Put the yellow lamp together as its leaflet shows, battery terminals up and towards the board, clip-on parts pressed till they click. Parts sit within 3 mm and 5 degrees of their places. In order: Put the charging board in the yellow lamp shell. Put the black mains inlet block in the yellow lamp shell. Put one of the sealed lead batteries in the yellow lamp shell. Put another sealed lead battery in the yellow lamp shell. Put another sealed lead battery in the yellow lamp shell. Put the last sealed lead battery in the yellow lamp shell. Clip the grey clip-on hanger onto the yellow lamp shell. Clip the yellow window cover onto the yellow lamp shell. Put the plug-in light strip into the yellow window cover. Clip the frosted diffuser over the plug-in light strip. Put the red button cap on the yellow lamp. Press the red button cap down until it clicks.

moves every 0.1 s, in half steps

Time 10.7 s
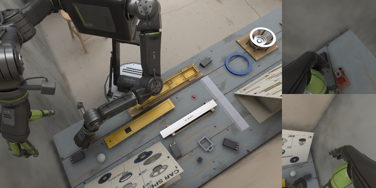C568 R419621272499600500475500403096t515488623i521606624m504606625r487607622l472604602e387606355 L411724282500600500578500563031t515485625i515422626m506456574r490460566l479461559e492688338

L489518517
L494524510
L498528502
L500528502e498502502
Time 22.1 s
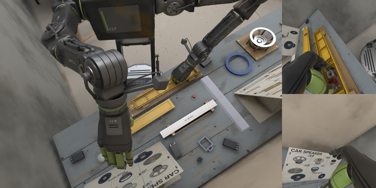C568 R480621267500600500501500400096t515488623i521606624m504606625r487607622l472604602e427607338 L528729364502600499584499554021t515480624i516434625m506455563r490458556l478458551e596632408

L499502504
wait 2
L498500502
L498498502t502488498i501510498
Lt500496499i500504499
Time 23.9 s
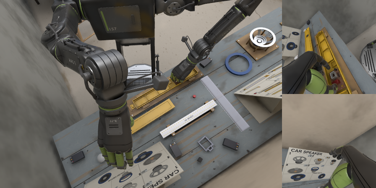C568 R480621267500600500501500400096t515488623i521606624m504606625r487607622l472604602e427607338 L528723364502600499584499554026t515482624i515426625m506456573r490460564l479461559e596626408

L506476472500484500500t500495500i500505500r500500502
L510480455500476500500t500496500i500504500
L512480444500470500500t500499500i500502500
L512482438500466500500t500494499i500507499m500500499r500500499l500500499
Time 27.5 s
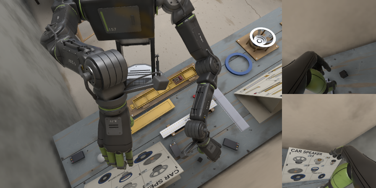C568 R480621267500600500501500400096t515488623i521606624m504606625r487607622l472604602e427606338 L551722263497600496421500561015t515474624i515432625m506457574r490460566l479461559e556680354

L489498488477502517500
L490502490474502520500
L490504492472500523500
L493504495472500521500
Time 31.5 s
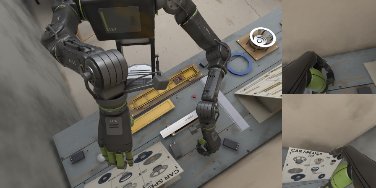C568 R480621267500600500501500400096t515488623i521606624m504606625r487607622l472604602e427606338 L546717269467590471435500576003t515466624i518441626m506454563r490458556l478458551e571684372

L485478567500536502500
L481482570502538502500t504484494i501518493r500499500
L479484568502538502500
L479486568500538502500
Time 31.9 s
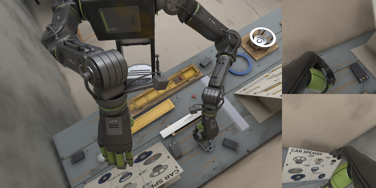C568 R480621267500600500501500400096t515488623i521606624m504606625r487607622l472604602e427607338 L542714284460590482458499591004t517466624i516441626m506454562r490457556l478458551e581678384

L478488567500538500500
L476490567500538500500e536452539
L475492569500538502500
L475494569500538502500t500484495
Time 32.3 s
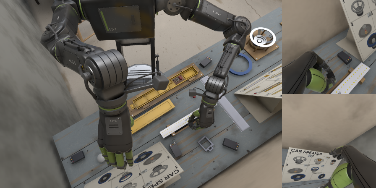C568 R480621267500600500501500400096t515488623i521606624m504606625r487607622l472604602e427606338 L537713299457590494485499599003t518466624i516441626m506454562r490457556l478458551e589668393

L474496567502538502500
L474496567502538500500
L474498567500536500500
L474500567500536502500
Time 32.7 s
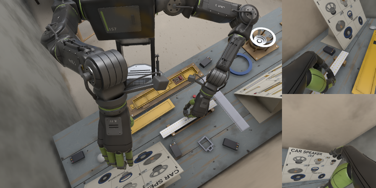C568 R480621267500600500501500400096t515488623i521606624m504606625r487607622l472604602e427607338 L532713314457590506513499599004t517466624i516441625m506454562r490457556l478458551e593659399

L472500568500538502500
L472500568500538500500
L472502568502538500500
L472504568502536500500
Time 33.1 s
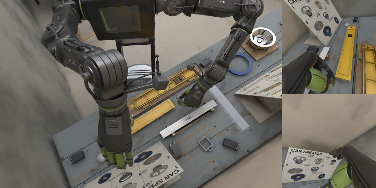C568 R480621267500600500501500400096t515488623i521606624m504606625r487607622l472604602e427607338 L526713329460590519540498592004t517466624i516441625m506454562r490457556l478458551e595652403

L473506570500536500500
L473508570500538500500
L471508570502538502500
L473510570502538500500
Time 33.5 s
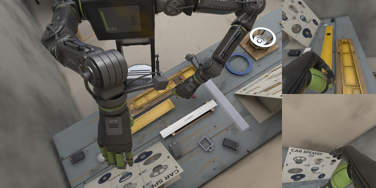C568 R480621267500600500501500400096t515488623i521606624m504606625r487607622l472604602e427607338 L521716344467590529563498577004t517466624i516441625m506454562r490457556l478458551e596649405

L475514571502538500500
L478514565500534500500
L481514560500530500500t499483494
L486512548502522500500
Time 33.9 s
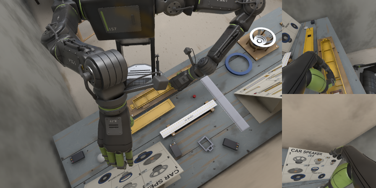C568 R480621267500600500501500400096t515488623i521606624m504606625r487607622l472604602e427607338 L518719358475590536580498560004t516466624i516441625m506454562r490457556l478458551e596649405

L490510535502514500500
L494504520500508500500
L497500507
Lt502484495
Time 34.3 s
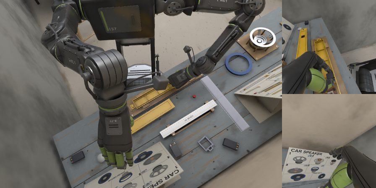C568 R480621267500600500501500400096t515488623i521606624m504606625r487607622l472604602e427607338 L517720361477590538583498556003t514466624i516441626m506454562r490457556l478458551e596649406

hold
hold
hold
L503508505
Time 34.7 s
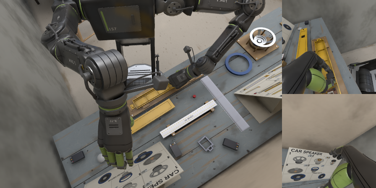C568 R480621267500600500501500400096t515488623i521606624m504606625r487607622l472604602e427607338 L517720361477590538583498556004t515466624i516441625m506454562r490457556l478458551e596649406

L506518507
L503516505500502502500
L497510503
L494508501
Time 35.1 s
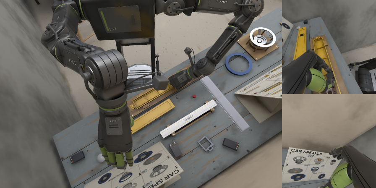C568 R480621267500600500501500400096t515488623i521606624m504606625r487607622l472604602e427607338 L518724362476589538584499555004t515466624i516441625m506454562r490457556l478458551e596651406

L494506501
L494504501
L496504501
L496504501
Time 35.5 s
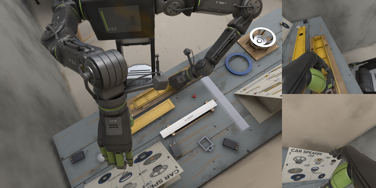C568 R480621267500600500501500400096t515488623i521606624m504606625r487607622l472604602e427607338 L517726361476589538583499555004t515466624i516441625m506454562r490457556l478458551e595653406

L496504501
hold
L498502502
hold
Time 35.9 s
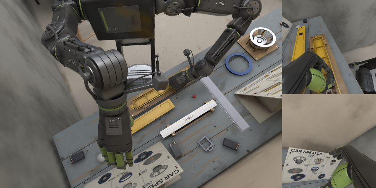C568 R480621267500600500501500400096t515488623i521606624m504606625r487607622l472604602e427607338 L517727361476589538583499555004t515466624i516441625m506454562r490457556l478458551e595654406

L498502502
L498502502
L498502502
L498504502t503483494
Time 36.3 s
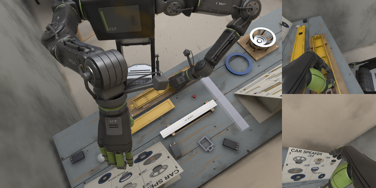C568 R480621267500600500501500400096t515488623i521606624m504606625r487607622l472604602e427607338 L517727361476589538583499555004t515466624i516441625m506454562r490457556l478458551e595654406

L498506502
hold
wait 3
L498498500t501488496i502514495
Lt501496499i501505499
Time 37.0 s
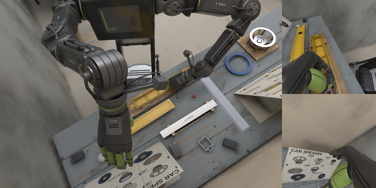C568 R480621267500600500501500400096t515488623i521606624m504606625r487607622l472604602e427607338 L517728361476589538583499555004t515467624i516441626m506454562r490457556l478458551e595655406

Lt500501500i500499500
Lt500503500i500497500
Lt500504500i499496500
hold
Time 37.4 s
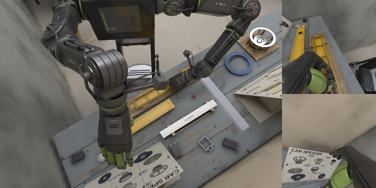C568 R480621267500600500501500400096t515488623i521606624m504606625r487607622l472604602e427607338 L517728361476589538583499555007t515469624i516439625m506454562r490457556l478458551e595655406

Li499496500
Lt500503500
L498496502i499495500
L498490502t500504501i499495501
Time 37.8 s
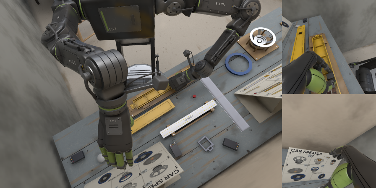C568 R480621267500600500501500400096t515488623i521606624m504606625r487607622l472604602e427607338 L517728361476589538583499555009t515469624i515437625m506454562r490457556l478458551e595655406

L498482502t500504501i499495501
L498470502i500499500
L498464502i500502500
L498474500t500499500i500502500m500500502r500501501l500501501
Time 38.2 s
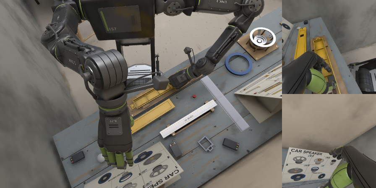C568 R480621267500600500501500400096t515488623i521606624m504606625r487607622l472604602e427607338 L517722361476589538583499555013t515473624i515435626m506455562r490457556l478458551e596651406

Li500501500m500502506r500500503l500500503
Lm500501504r500502505l500502505
Lm500501506r500501503l500501503
L497498503m500502504r500500502
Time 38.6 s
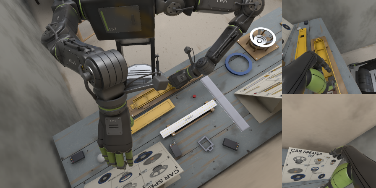C568 R480621267500600500501500400096t515488623i521606624m504606625r487607622l472604602e427607338 L517722361476589538583499555011t515471624i515435626m507457569r490459561l478460556e596650406

Lt499504501i500494501m500502506r500500502l501500502
Lt499516502i499481502m499498524r500501503l501501502
Lt499530501i505469501m498477545r500501503l501501502
Lt500534498i506469498m498447548r500501503l500500502
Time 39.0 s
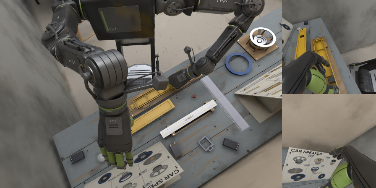C568 R480621267500600500501500400096t515488623i521606624m504606625r487607622l472604602e427607338 L517722361476589538584499555051t514494627i517408628m505447608r490459564l479461558e596650406

Lt501525496i508480496m500442528r500500502l500500502
Lm502461508
Lm502482500r500500501
hold
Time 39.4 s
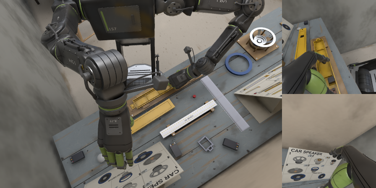C568 R480621267500600500501500400096t515488623i521606624m504606625r487607622l472604602e427607338 L517722361476589538583499555096t515512623i523399626m506395626r490460566l478461560e596650406

L498498498t500492502i501501500m500504500
L500488482498500498500t500482502i501509500m500511500
L501478461493500497500m500510499
L502472436491502496500t500489500i500505499m500511500
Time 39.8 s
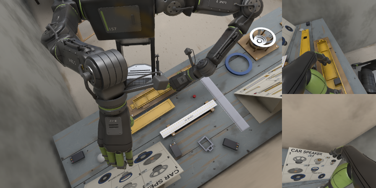C568 R480621267500600500501500400096t515488623i521606624m504606625r487607622l472604602e427607338 L518719355478591536584499555074t515495625i524408626m506405625r490460566l478461560e595652405

L504470417488504492500t500490500i500507499m500511500
L505472405488504492500t500490500i500509500m500512500
L505478396486504493500t500496500i500510500m500512500
L504484392486504491500t500498500i500504500m500505500
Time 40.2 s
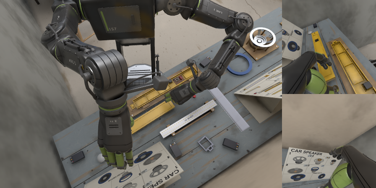C568 R480621267500600500501500400096t515488623i521606624m504606625r487607622l472604602e427607338 L519714333483595527585500552053t515487625i524418626m506420626r490460566l478461560e590666395

L505488394486504491500t500498500i500504500m500504500
L505492396484504491500i500504500
L507494394484504491500t500499499i500502499m500502499
L507500394484504491500t500493499i500504499m500504499r500500498l501500499
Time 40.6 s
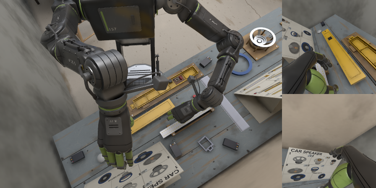C568 R480621267500600500501500400096t515488623i521606624m504606625r487607622l472604602e427606338 L521713309490598517587500550048t515485624i524422625m506423625r490460566l478461560e581675380

L507504394484504491500t500499500i500501500m501500500r499500500l501500500
L507508396484504491500m500499500r500500501e453502431
L507512398482504492500r500500501
L507516404484504491500
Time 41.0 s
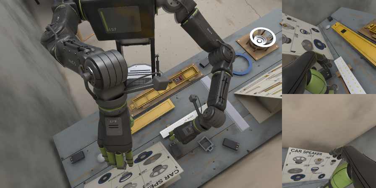C568 R480621267500600500501500400096t515488623i521606624m504606625r487607622l472604602e427607338 L523716286495600506588501547046t515483625i524423626m506422625r490460566l479461560e571676364

L506518417486502493500
L503516434488502494500
L502514454491502496500
L503508477493500497500
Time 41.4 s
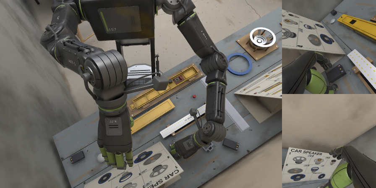C568 R480621267500600500501500400096t515488623i521606624m504606625r487607622l472604602e427606338 L524720272498600500589502545046t515484625i524423626m506422625r490460566l479461560e561675354

hold
hold
hold
L479502497
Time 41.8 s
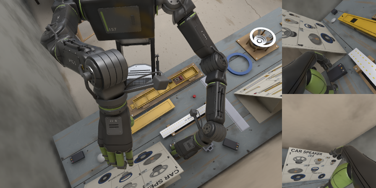C568 R480621267500600500501500400096t515488623i521606624m504606625r487607622l472604602e427606338 L524720271498600499589502546046t515484625i524423626m506422625r490460566l479461560e561675354

L463510490500498500500
L468522493
L485534499
L495534503
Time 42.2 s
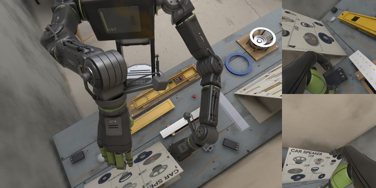C568 R480621267500600500501500400096t515488623i521606624m504606625r487607622l472604602e427606338 L519726270498600500589502546046t515484625i524423626m506422625r490460566l479461560e556677352

L498526502
L498516502
L498510502
L498504502
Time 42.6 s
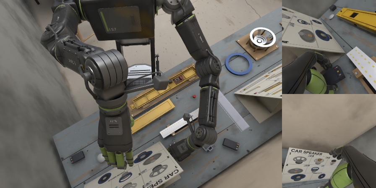C568 R480621267500600500501500400096t515488623i521606624m504606625r487607622l472604602e427606338 L519730270498600499589502546046t515484625i524423626m506422625r490460566l479461560e555678352

hold
hold
Lt500495500i500505500m500504501
hold
Lt500495500i500506500m500505500
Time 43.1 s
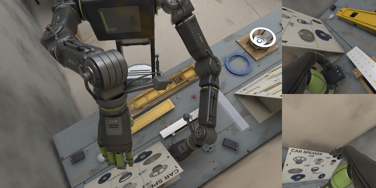C568 R480621267500600500501500400096t515488623i521606624m504606625r487607622l472604602e427606338 L519730270498600499588502547042t515481625i524425626m506424625r490460566l479461560e555679352

Lt500495500i500506500m500506500
Li500506500m500506500
Lt499499500i500501500m500505500
Lt500494499i500503499m500502499
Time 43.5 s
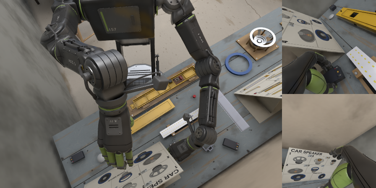C568 R480621267500600500501500400096t515488623i521606624m504606625r487607622l472604602e427606338 L519730270498600499588502547033t515478625i524431626m506431626r490460566l479461560e555679352

Lt501483496i499508498m500506497r500500497l500500498
Lt502473491i498513496m500511495
Lt503471490i498515496m499513495r500500497l501500497
L497494503i498516496m499514495r500500497
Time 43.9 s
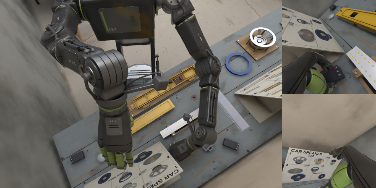C568 R480621267500600500501500400096t515488623i521606624m504606625r487607622l472604602e427606338 L519730270498600499588502547029t515475624i524431625m506431625r490460563l479461557e555679352

L497490503r500500497l501500497
L498486502i498516495r500500497
L498478502r500500497l500500498
L498470502r500499497l500500498
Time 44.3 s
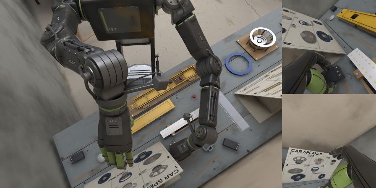C568 R480621267500600500501500400096t515488623i521606624m504606625r487607622l472604602e427606338 L519727270498600499589502546029t515476624i523432625m506431625r490460559l479461554e556678352

L498462502
L498460502r500499498l500499498
L497472503
hold
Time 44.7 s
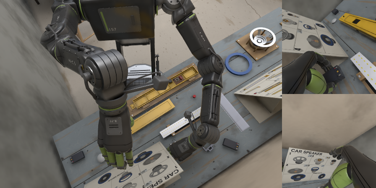C568 R480621267500600500501500400096t515488623i521606624m504606625r487607622l472604602e427606338 L519721270498600499588502547029t515476624i523432625m506432625r490459557l479460552e557676352

L498496502r499499499l500499499
hold
hold
Lr500498499l500499500
L496492511500504500500
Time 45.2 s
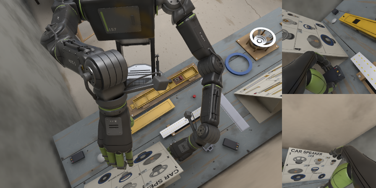C568 R480621267500600500501500400096t515488623i521606624m504606625r487607622l472604602e427606338 L519721270498600499589502546029t515476624i523432625m506432625r490457556l478458551e557676352

L494484526500510500500
L491478543500520500500e522496514
L490474556500528500500e526494517
L488472566500534500500
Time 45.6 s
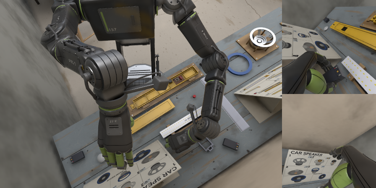C568 R480621267500600500501500400096t515488623i521606624m504606625r487607622l472604602e427607338 L518717279498600499595502531029t515476624i523432625m506432625r490457556l478458551e562675355

L487476571500536502500
L488480573500538502500
L488484573502538500500
L488488573502538500500
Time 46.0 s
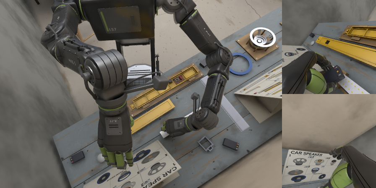C568 R480621267500600500501500400096t515488623i521606624m504606625r487607622l472604602e427606338 L516714293498600499600502507029t515476624i523432625m506432625r490457556l478458551e567676360

L487490571502538502500
L487492571500540502500
L488494573500540500500
L488494573502538500500
